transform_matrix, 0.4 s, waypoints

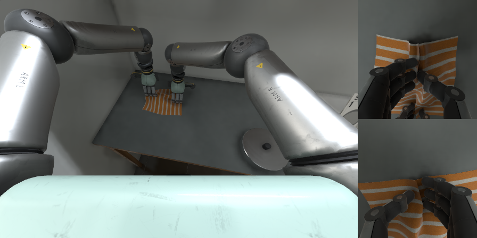R 633 5 798, -1 0 -100, -99 12 0, 15, tips 0 -14 143, 23 16 146, 0 19 147, -23 16 146. L 643 159 841, -3 0 -100, 99 -13 -3, 0, tips 0 8 144, 23 -9 146, 0 -9 145, -23 -10 146. Base. Head 0 58. Camera 125 1 1374, 53 0 -85, 0 -100 0
right matrix: -0.115 -0.993 -0.005 0.633 -0.993 0.115 -0.001 0.005 0.002 0.005 -1.000 0.798; gripper: 0.015; thumb: 0.000 -0.014 0.143; index: 0.023 0.016 0.146; middle: 0.000 0.019 0.147; ring: -0.023 0.016 0.146
left matrix: 0.127 0.992 -0.025 0.643 0.992 -0.127 0.004 0.159 0.001 -0.025 -1.000 0.841; gripper: 0.000; thumb: 0.000 0.008 0.144; index: 0.023 -0.009 0.146; middle: 0.000 -0.009 0.145; ring: -0.023 -0.010 0.146
base: 0.000 0.000 0.000
head: 0.000 1.012

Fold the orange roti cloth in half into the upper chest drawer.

right matrix: -0.114 -0.993 -0.002 0.636 -0.993 0.114 -0.002 0.005 0.002 0.002 -1.000 0.797; gripper: 0.014; thumb: 0.000 -0.017 0.145; index: 0.023 0.016 0.147; middle: 0.000 0.015 0.147; ring: -0.023 0.016 0.147
left matrix: 0.127 0.992 -0.026 0.643 0.992 -0.127 0.004 0.159 0.001 -0.026 -1.000 0.840; thumb: 0.000 0.006 0.143; middle: 0.000 -0.003 0.143; ring: -0.023 -0.009 0.146
head: 0.002 1.012
